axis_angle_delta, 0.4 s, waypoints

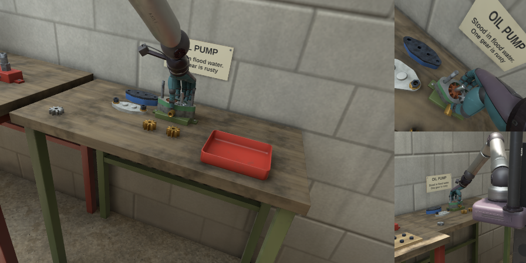R 576 -356 60, 0 0 -100, 99 -11 0, 51, tips 16 15 124, 20 82 125, 4 81 125, -13 79 122, -27 77 109. Base. Camera -213 -498 389, 88 6 -47, 14 -98 14

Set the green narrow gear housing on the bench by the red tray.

position: 0.0 -0.1 1.1; rotation: -0.39 -0.45 -0.80 0.1; gripper: 3.7; thumb: 0.4 4.9 -1.9; index: 0.0 -2.9 -0.7; middle: 0.1 -1.6 -0.4; ring: 0.1 -0.7 -0.1; little: 0.0 -0.1 0.0
base: 0.0 0.0 0.0
